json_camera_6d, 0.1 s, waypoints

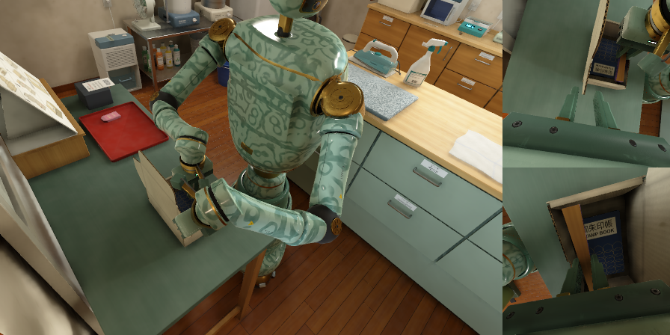R -180 78 873, -12 69 71, -74 41 -53, 16. L -145 131 676, -42 32 85, 74 -41 52, 26. Base. Camera 785, 12 -70 -71
{"right": {"position": [-0.180, 0.078, 0.873], "rotation": [0.663, 0.589, -0.462, -0.738, 0.413, -0.533], "gripper": 0.016}, "left": {"position": [-0.145, 0.131, 0.676], "rotation": [-0.518, -0.853, 0.060, 0.744, -0.415, 0.524], "gripper": 0.026}, "base": [0.000, 0.000, 0.000]}

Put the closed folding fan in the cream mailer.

{"right": {"position": [-0.185, 0.096, 0.898], "rotation": [0.662, 0.590, -0.462, -0.739, 0.414, -0.531], "gripper": 0.011}, "left": {"position": [-0.144, 0.130, 0.676], "rotation": [-0.520, -0.851, 0.065, 0.742, -0.414, 0.528], "gripper": 0.026}, "base": [0.000, 0.000, 0.000]}
